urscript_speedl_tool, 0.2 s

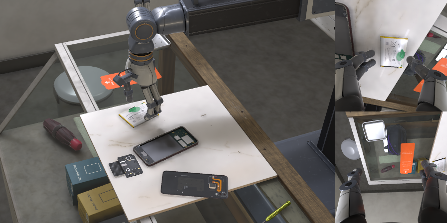R -64 787 1399, 0 100 0, 39 0 -92, 126, tips 0 -75 146, 12 74 147, -12 74 147. L -37 928 1126, -1 100 -1, -66 0 75, 68, tips 0 43 144, 12 -42 145, -12 -42 144. Camera 971, 2 64 77, 100 -4 0

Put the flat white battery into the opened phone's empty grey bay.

speedl(in_tool([0.000, 0.000, 0.000, 0.00, 0.00, 0.00]), a=5) # right
rq_move(0) # right
set_thumb([0.000, 0.000, 0.000]) # right
set_index([0.000, 0.000, 0.000]) # right
set_middle([0.000, 0.000, 0.000]) # right
speedl(in_tool([-0.006, 0.009, 0.058, 0.00, 0.00, 0.06]), a=5) # left
rq_move(117) # left
set_thumb([0.000, 0.000, 0.000]) # left
set_index([0.000, 0.000, 0.000]) # left
set_middle([0.000, 0.000, 0.000]) # left
